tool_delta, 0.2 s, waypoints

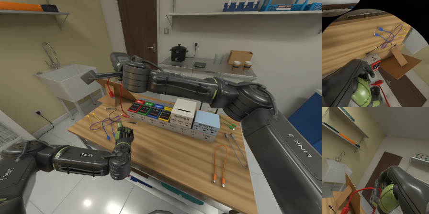R -181 170 426, -43 70 58, -25 -70 67, 0, tips 19 40 105, 20 49 106, 7 45 62, -10 43 56, -22 42 51. L -195 392 360, -19 -35 92, 14 -93 -33, 14, tips 17 -27 107, 17 -68 108, 6 -44 74, -10 -40 66, -21 -39 60. Base. Head 4 39. Camera 628, 0 63 78, 100 0 0

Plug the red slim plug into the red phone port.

R498494504499493507500t502519487i504482487r500500500l500500500 L502492500499491496500t500500500i500500500m500500500r500500500l500500500
